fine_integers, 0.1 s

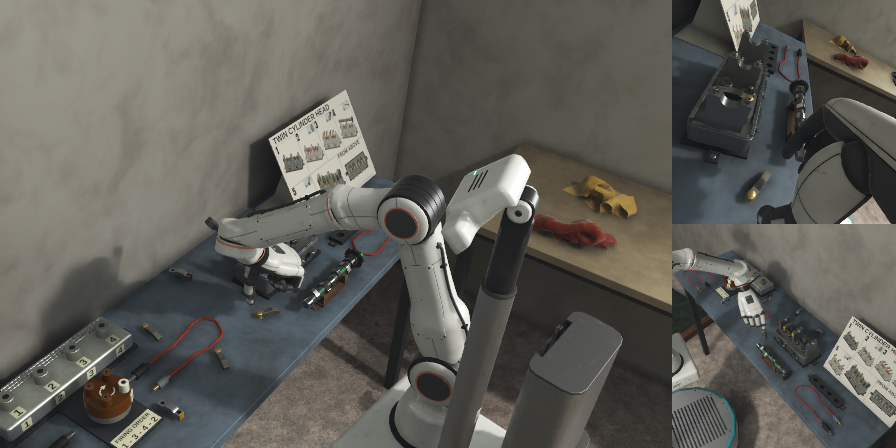R 560 -23 936, 13 -1 -99, -15 -99 -1, 46, tips 22 20 177, 22 113 178, 9 61 105, -14 57 94, -30 56 84. Base. Camera -359 993 2146, 47 -66 -59, -77 -64 9
55963,-2335,93557,-31257,2307,-2115,4598,2165,2010,17661,2173,11343,17778,893,6133,10527,-1392,5730,9419,-3008,5576,8430,0,0,0

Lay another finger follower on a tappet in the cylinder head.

56347,-1352,90772,-30874,5990,-1848,4660,2169,2006,17662,2176,11345,17776,894,6134,10539,-1400,5772,9372,-3044,5577,8455,-8,-6,2
